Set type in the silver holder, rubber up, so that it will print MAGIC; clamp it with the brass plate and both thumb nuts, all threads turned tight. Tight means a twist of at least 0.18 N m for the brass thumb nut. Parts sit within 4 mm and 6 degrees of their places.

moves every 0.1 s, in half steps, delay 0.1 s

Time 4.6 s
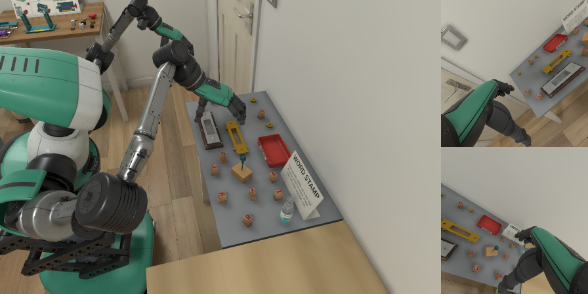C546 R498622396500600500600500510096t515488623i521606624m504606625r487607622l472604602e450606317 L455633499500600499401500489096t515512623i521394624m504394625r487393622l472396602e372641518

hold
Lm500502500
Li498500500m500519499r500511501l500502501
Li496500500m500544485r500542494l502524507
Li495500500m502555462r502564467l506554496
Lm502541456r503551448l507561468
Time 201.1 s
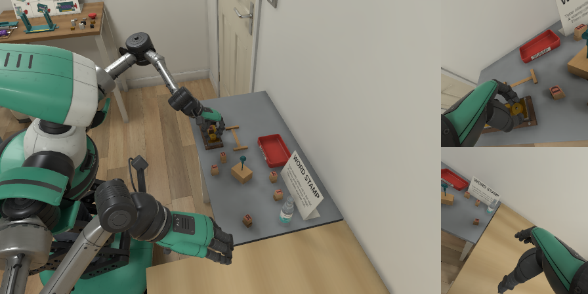C546 R487634310500600500600500510096t515488623i521606624m504606625r487607622l472604602e409636264 L491680438499600500423499436024t517472624i523434625m506433625r491460562l479461556e429622493

Lt499487497i500506499m500506498r499499502l500500502
L498502499501516503500t502476492i499512497m499511496r500499498l500499499e490492509
L497500501499560502500t503471488i498514495m499513494r500500497
L499500502497590501500t502475490i498511496m500511495r500500497l501500497
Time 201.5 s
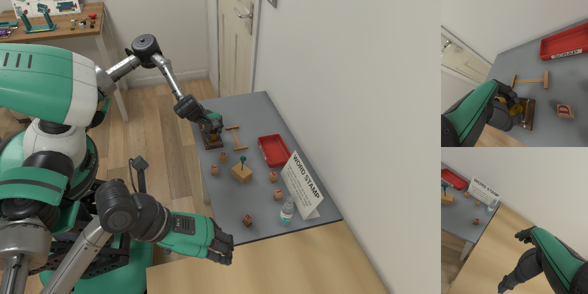C546 R487634310500600500600500510096t515488623i521606624m504606625r487607622l472604602e410637264 L491680438498600501430500429018t516469624i524437625m506436625r490459563l479460557e428621494

L499500502497606501500t501477491m500510496r500500497l501499498e428522568
L500498500497612501500t500478492i499510497m500509497l501499498
L500498500498612499500t500479493r500500497l500500498
L500498500496606499500t500482494i499509498m500508498r500499497l500500498e448522535
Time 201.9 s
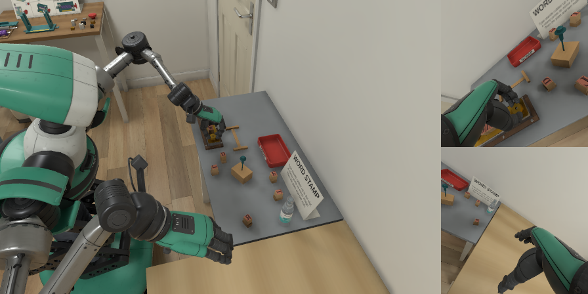C546 R487634310500600500600500510096t515488623i521606624m504606625r487607622l472604602e410636264 L491680438497600501400497497018t516469624i524437625m506436624r490459560l479459555e414627507

L500498500496600499500t500484495i499508498m500507498l500500498
L501498498496576499500t500491498i499504499m500504499r500500499l500499500
L501500498498536499500t500499500i500500499m500500499r500501502l500500501
L500498500500488500500t500500499i500499500m500499500
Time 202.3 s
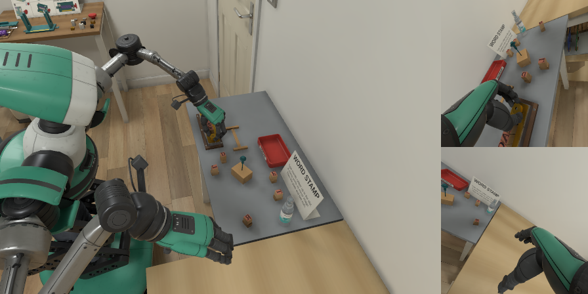C546 R487634310500600500600500510096t515488623i521606624m504606625r487607622l472604602e409636264 L491680438498600501417498556019t515470624i524437625m506436625r490459558l479459553e410630509

L500500500500444500500t500500499i500498500m500498500
L500500500500414500500t500501499i500498500m500498500
L501498498503398499500t501500500i500498500e538472475
L501498498503392499500
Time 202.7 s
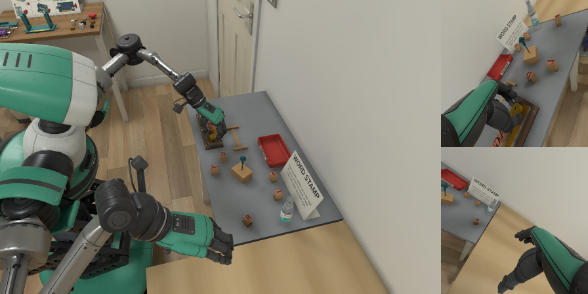C546 R487634310500600500600500510096t515488623i521606624m504606625r487607622l472604602e409636264 L491680438497600500401497515023t515472624i524434625m506434625r490460560l478459554e414626507

L500500500503388499500t500501500l501500501e571468442
L502498501504390499500i500501500
L500498500504396499500r500500501
L498500499504420499500t499497501i500503501m501504501r500500506l500501505e554488440
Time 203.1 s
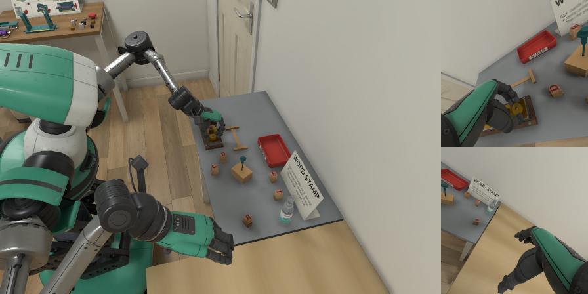C546 R487634310500600500600500510096t515488623i521606624m504606625r487607622l472604602e410636264 L491680438498600500421498439024t516473624i524434625m506433625r490460560l479459555e428622494

L500500500504460499500
L500498500502506501500i500503500l500501504
L500498500499552502500t501492497i499504498m500503498r500499500l500500501
L498500499497586501500t502483494i498508497m499507496r500500497l500500497e444508559
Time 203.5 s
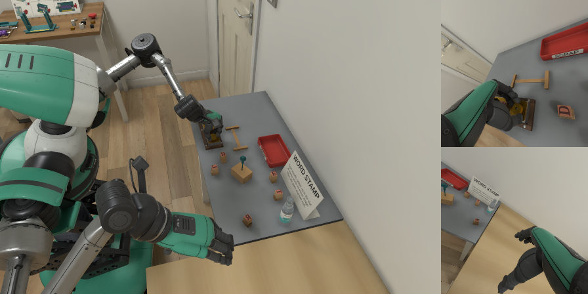C546 R487634310500600500600500510096t515488623i521606624m504606625r487607622l472604602e410637264 L491680438498600501432499427021t515472625i524436626m506436626r490460566l479461559e429621493

L498500499497604501500t502486495i499506498m500506497l501500497
L498498499498610499500r500500497
L500498500496610499500t501485495i499507498m500507497r500500497l501499498e431530554
L498498499496606501500l500500498
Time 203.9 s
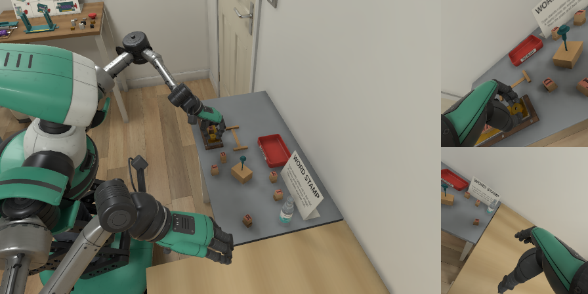C546 R487634310500600500600500510096t515488623i521606624m504606625r487607622l472604602e409636264 L491680438497600502400498494019t516470624i524437625m506436625r490460562l479461557e414626506

L498496499496600501500r500500497l500500498
L501496498496582499500t500491498i499505499m500504499r500500499l500500499
L503496499497544497500t500499500i500501500m500501500r500500501l500500501
L500498500498498499500t500501500i500499500m500499500
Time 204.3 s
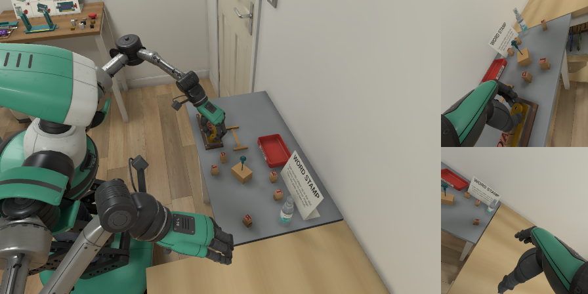C546 R487634310500600500600500510096t515488623i521606624m504606625r487607622l472604602e409636264 L491680438498600501417498555019t516471624i524437625m506437625r491460560l479460554e410630510

L500498500502452501500i500498500m500498500e504480495
L498500499502418501500t500500499i500498500m500498500
L500498500503400499500
L500500500503392499500
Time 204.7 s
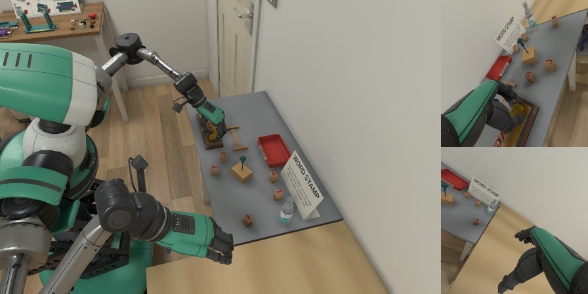C546 R487634310500600500600500510096t515488623i521606624m504606625r487607622l472604602e409636264 L491680438498600500402497519023t515472624i524435625m506434625r491460561l479460556e413626507

L502500501503388499500e570466444
L502500501504388499500
L500498500504396499500
L500498500504414499500t500502501i500503500m500503500r499500505l500501504e558484435
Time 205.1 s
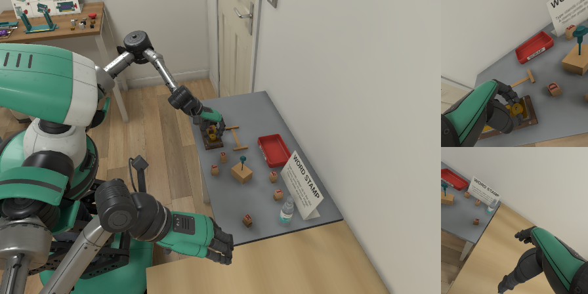C546 R487634310500600500600500510096t515488623i521606624m504606625r487607622l472604602e409636264 L491680438498600500418498442024t515473623i524434625m506434625r491460561l479460556e427621495

L500500500504452499500t500497500m500502499r499500504
L500498500502496501500t501486497i499507498m500506498r500499501l500500501
L497500501499542502500t502475492i498512496m500511495r500500497l501500497
L497500501500578500500t503472490i498514495m500514494r500500497
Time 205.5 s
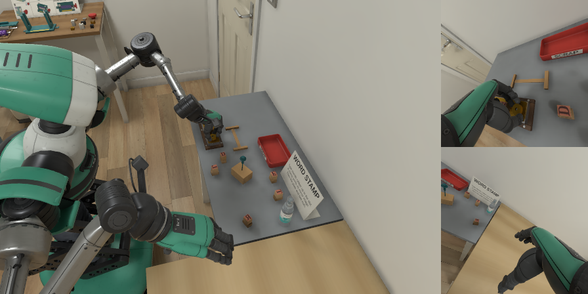C546 R487634310500600500600500510096t515488623i521606624m504606625r487607622l472604602e409636264 L491680438498600500434499425019t516471624i524437625m506436625r490460564l479461558e429620493

L497498501500600500500t501474490r500500497l501499497e432518570
L499498502497610501500t500476491i498512496m500513495r500500497l501499498
L499498502497612501500t499478493i498510497m499512496l500499498
L499498502498608499500t499482494i498508498m499509497r500499497l500500498e441526543
